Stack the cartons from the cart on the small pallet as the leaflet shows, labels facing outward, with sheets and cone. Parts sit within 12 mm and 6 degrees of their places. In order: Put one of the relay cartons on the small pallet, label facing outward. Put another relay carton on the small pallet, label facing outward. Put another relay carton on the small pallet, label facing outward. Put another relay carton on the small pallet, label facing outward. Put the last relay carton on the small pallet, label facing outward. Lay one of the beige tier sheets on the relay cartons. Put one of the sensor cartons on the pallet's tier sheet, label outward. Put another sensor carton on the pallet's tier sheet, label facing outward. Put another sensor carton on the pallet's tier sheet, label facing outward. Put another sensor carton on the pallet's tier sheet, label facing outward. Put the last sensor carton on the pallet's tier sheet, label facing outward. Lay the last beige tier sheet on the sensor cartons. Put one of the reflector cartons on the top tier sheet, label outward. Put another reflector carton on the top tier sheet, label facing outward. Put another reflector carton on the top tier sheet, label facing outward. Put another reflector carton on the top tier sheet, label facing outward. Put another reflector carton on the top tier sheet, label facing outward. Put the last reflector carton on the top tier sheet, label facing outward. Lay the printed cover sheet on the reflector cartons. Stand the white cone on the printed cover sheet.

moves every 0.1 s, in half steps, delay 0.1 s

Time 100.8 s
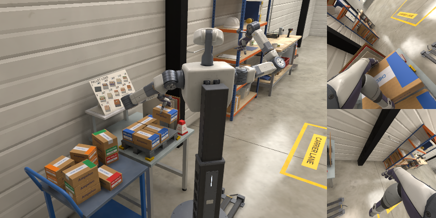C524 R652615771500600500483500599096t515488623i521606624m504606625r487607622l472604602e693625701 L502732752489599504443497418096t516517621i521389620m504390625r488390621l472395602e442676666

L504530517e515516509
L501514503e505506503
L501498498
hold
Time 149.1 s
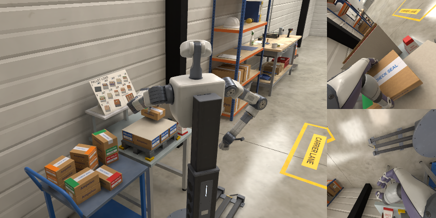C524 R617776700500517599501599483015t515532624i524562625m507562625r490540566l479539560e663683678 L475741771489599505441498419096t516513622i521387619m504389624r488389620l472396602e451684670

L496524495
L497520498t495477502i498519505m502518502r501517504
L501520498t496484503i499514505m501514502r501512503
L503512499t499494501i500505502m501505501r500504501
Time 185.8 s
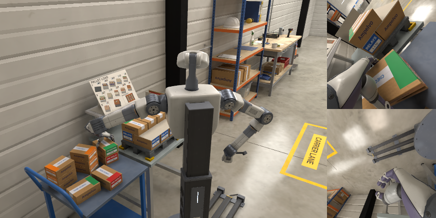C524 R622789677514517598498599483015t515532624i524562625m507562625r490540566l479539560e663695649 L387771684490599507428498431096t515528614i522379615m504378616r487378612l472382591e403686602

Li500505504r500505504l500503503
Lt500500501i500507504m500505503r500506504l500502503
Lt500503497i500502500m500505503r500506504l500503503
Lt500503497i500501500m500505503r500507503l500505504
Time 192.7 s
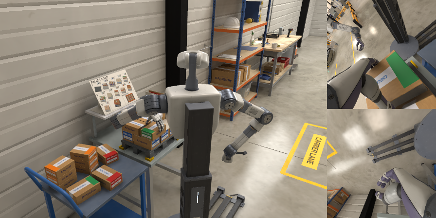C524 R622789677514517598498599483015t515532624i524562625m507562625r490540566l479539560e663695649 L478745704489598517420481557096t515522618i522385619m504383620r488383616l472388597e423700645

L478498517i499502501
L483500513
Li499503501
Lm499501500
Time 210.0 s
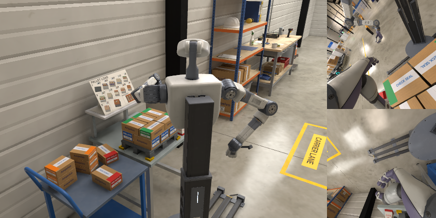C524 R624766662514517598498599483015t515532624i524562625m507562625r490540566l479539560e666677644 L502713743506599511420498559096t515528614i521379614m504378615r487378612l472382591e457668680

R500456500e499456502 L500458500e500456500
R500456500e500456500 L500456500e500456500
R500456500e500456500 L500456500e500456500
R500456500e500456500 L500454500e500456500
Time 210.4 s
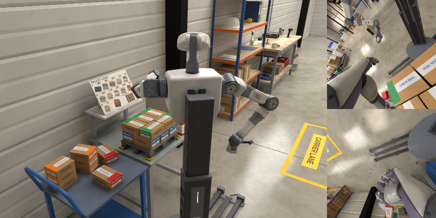C524 R624757662514517598498599483015t515532624i524562625m507562625r490540566l479539560e666669644 L502704743506599511420498559096t515528614i521379614m504378615r487378612l472382591e457659680

R500458500e500456500 L500458500e500456500
R500460500e497458501 L500460500e501458498
R500468500e494464501 L500468500e503460499
R500478500e494476501 L500478500e503472499
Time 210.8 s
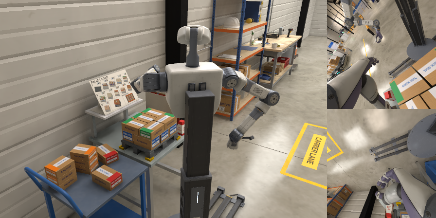C524 R624749662514517598498599483015t515532624i524562625m507562625r490540566l479539560e666660644 L502696743506599511420498559096t515528614i521379614m504378615r487378612l472382591e457651680

R500492500
L500500500
hold
hold
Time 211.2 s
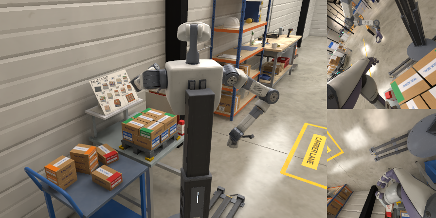C524 R624748662514517598498599483015t515532624i524562625m507562625r490540566l479539560e665657644 L502694743506599511420499559096t515528614i521379614m504378615r487378612l472382591e458647679

hold
hold
B500500504
B501499510
B501499519
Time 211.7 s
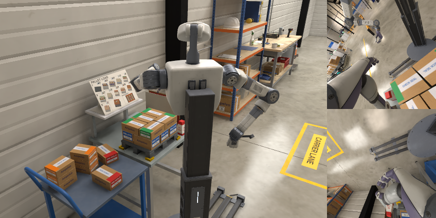C524 R623747663513517598498599483015t515532624i524562625m507562625r490540566l479539560e665657644 L501694743506599511419498559096t515528614i521379614m504378615r487378612l472382591e457647679

B502499527
B502498536
B502497543
B502497550
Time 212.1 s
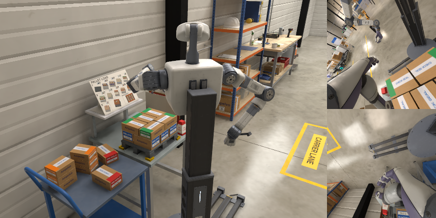C524 R618747670505517598500599483015t515532624i524562625m507562625r490540566l479539560e662657654 L489694740505599512414498552096t515528614i521379614m504378615r487378612l472382591e452647674

B503497557
B503496564
B503495569
B503495574
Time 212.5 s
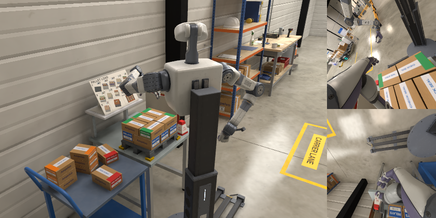C524 R606747684488517598502599483015t515532624i524562625m507562625r490540566l479539560e652657674 L467694731503599512407498537096t515528614i521379614m504378615r487378612l472382591e442647660

B503495578
B503494581
B503493584
B503493586
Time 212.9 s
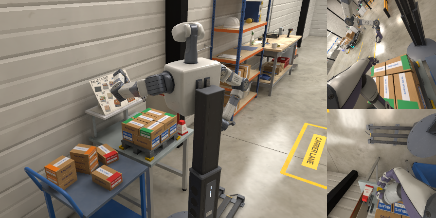C524 R586747698467517593506599484015t515532624i524562625m507562625r490540566l479539560e634657698 L441694712500599513401498515096t515528614i521379614m504378615r487378612l472382591e432647638

B502493587
B501492588
B501492587
B501493586
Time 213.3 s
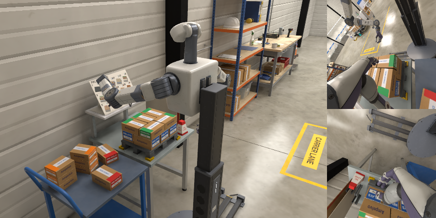C524 R562747708445517581510599486015t515532624i524562625m507562625r490540566l479539560e609657720 L418694686497599513401499490096t515528614i521379614m504378615r487378612l472382591e428647612

B500493584
B500493581
B499494577
B499495571
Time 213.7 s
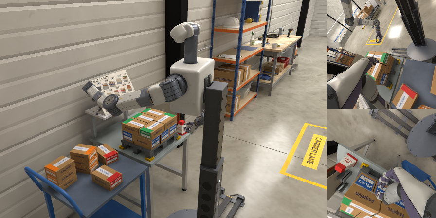C524 R538747711427517566513599489015t515532624i524562625m507562625r490540566l479539560e580657735 L403694655494599512406499466096t515528614i521379614m504378615r487378612l472382591e431647585

B499495567
B499495561
B498496555
B499497547
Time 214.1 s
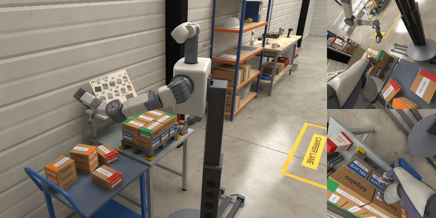C524 R520747709416517551515599492015t515532624i524562625m507562625r490540566l479539560e555657740 L398694629492599510414499449096t515528614i521379614m504378615r487378612l472382591e438647565

B499497540
B499498532
B499498524
B500499516
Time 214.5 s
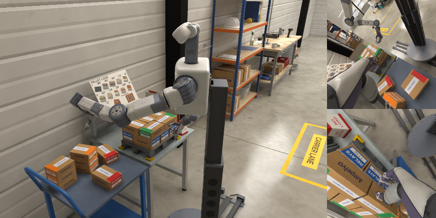C524 R510747706411517542516599493015t515532624i524562625m507562625r490540566l479539560e540657741 L397694613491599509420499440096t515528614i521379614m504378615r487378612l472382591e445647553

B500500508
hold
hold
R512482507496492495500t500496500i500504500m500504500
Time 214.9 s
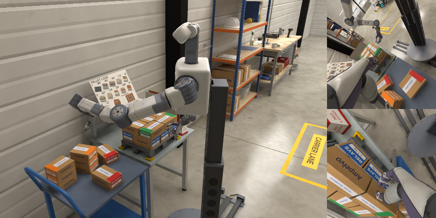C524 R508747706410517540516599494015t515532624i524562625m507562625r490540566l479539560e536657741 L397694610491599509421499438096t515528614i521379614m504378615r487378612l472382591e446647550

R522462518493484489500t500495500i500506500m500506500
R528438538489472479500t500495500i500505500
R523424554485464474500
R512422573486460470500
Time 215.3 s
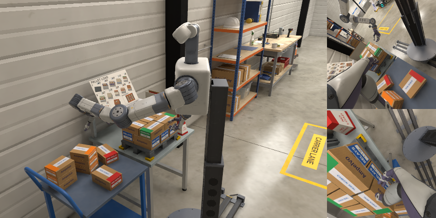C524 R511739710408528527526596491025t515527624i524567625m507567625r490540566l479539560e540645746 L397694610491599509421499438096t515528614i521379614m504378615r487378612l472382591e446647550

R496432587486458470500
R477450603488456469500
R465468617489456468500
R457482619491458469500
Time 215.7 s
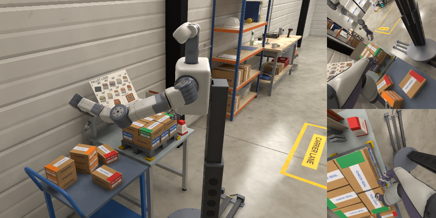C524 R510728726412548498548587493026t515526624i524567625m507568625r490540566l479539560e554609749 L397694610491599509421499438096t515528614i521379614m504378615r487378612l472382591e446647550

R453490614493464470500
R449496614496464469500
R448496618500462465500
R448492623505460461500
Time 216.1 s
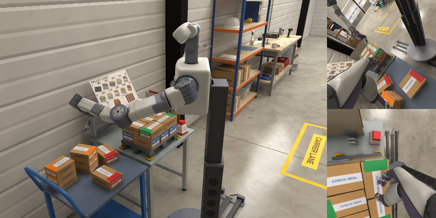C524 R502727748428564474566575504026t515526624i524567625m507568625r490540566l479539560e551601748 L397694610491599509421498438096t515528614i521379614m504378615r487378612l472382591e446647550

R452484623509460459500
R456478621513462459500
R462472620519464462500
R465468617524464465500
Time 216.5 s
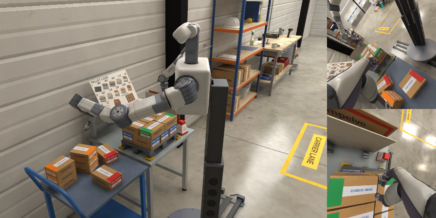C524 R494724772457582463579554528026t515526624i524567625m507568625r490540566l479539560e546612750 L397694610491599509421498438096t515528614i521379614m504378615r487378612l472382591e446647550

R470462613527462467500
R476460612531462472500
R484460614535460477500
R493468615538460481500
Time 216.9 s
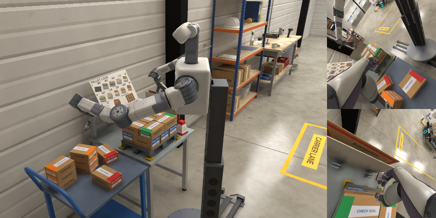C524 R490717795484595472578530556026t515526624i524567625m507568625r490540566l479539560e540627750 L397694610491599509421498438096t515528614i521379614m504378615r487378612l472382591e446647550

R499480612538460484500
R503496603536464487500
R504510582530470493500
R501516555521478496500
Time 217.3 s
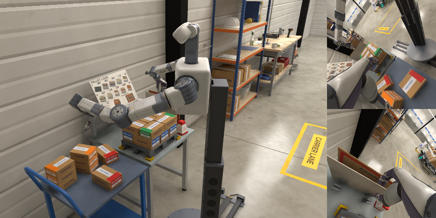C524 R491714817499600492563507577026t515526624i524567625m507568625r490540566l479539560e535634749 L397694610491599509421498438096t515528614i521379614m504378615r487378612l472382591e446647550

R499512528513488498500
hold
hold
hold
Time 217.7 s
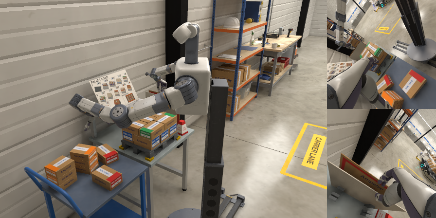C524 R492715823500600500558500582026t515526624i524567625m507568625r490540566l479539560e533636748 L397694610491599509421498438096t515528614i521379614m504378615r487378612l472382591e446647550

hold
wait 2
R497502501
hold
hold
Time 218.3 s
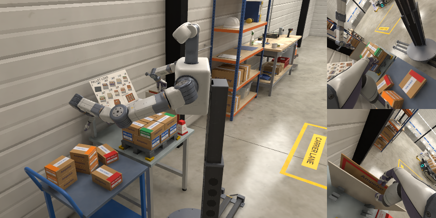C524 R491716823500600500558500582026t515526624i524567625m507568625r490540566l479539560e533636748 L397694610491599509421498438096t515528614i521379614m504378615r487378612l472382591e446647550

hold
R502518501
R502536501
R500548500e477524491
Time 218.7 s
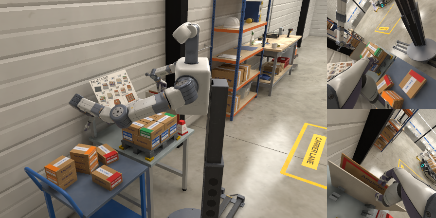C524 R491718823500600500558500582026t515526624i524567625m507568625r490540566l479539560e532637748 L397694610491599509421498438096t515528614i521379614m504378615r487378612l472382591e446647550

R499546502
R499544502
R500538500
R500522500
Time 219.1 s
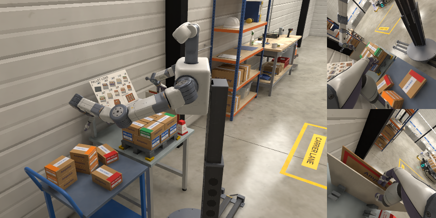C524 R491727823500600500558500582026t515526624i524567625m507568625r490540566l479539560e528643746 L397694610491599509421498438096t515528614i521379614m504378615r487378612l472382591e446647550

hold
R500500500
Rt500505500i500495500m500495500
hold
Rt500505500i500495500m500495500
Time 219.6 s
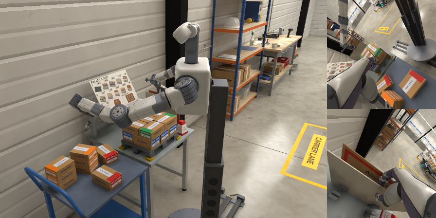C524 R491729823500600500558500582025t515527624i524567625m507567625r490540566l479539560e526645745 L397694610491599509421498438096t515528614i521379614m504378615r487378612l472382591e446647550

Rt500504500i500495500m500495500
Rt500504500i500495500m500495500
Rt500504500i500495500m500495500
Rt500504500i500494500m500495500
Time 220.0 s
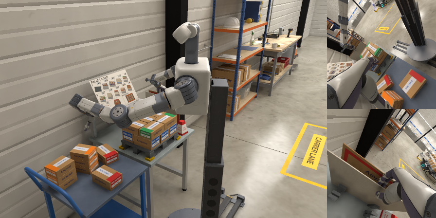C524 R491729823500600500558500582012t515533624i524560626m507560625r490540566l479539560e526645745 L397694610491599509421498438096t515528614i521379614m504378615r487378612l472382591e446647550

Rt500504500i500494500m500495500
Rt500504500i500494500m500495500
Rt500504500m500495500
Rt500501499m499499499
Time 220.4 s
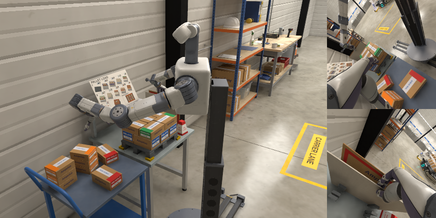C524 R491729823500600500558500582002t515537624i524554626m507554626r490540566l479539560e526645745 L397694610491599509421498438096t515528614i521379614m504378615r487378612l472382591e446647550

Rt501514495i498493497m499494497r500500499l500501499
R500502500t503526488i496487494m498489493r500500497l501500497
Rt504534482i495483491m499485491
Rt504532483r500500497l501500497
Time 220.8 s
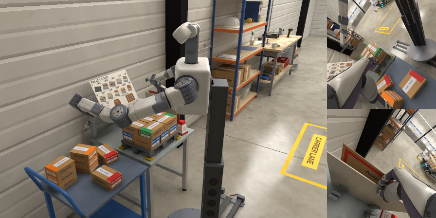C524 R491729823500600500558500582000t515539624i523552626m505552625r490540564l479539558e526645745 L397694610491599509421498438096t515528614i521379614m504378615r487378612l472382591e446647550

Ri496483492r500500497l501500497
Rt505532484r500500497
Rr500500497l500500498
Rr500500497l500500498
